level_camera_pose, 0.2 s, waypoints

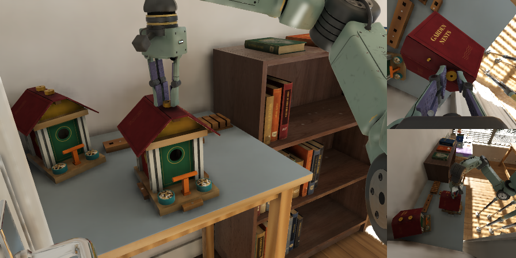R -65 199 617, 0 100 -1, 87 0 -50, 22. Base. Camera 432, -2 41 91, 100 4 0
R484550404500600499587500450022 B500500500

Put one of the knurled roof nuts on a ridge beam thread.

R484550404500600500521500402000 B501500500
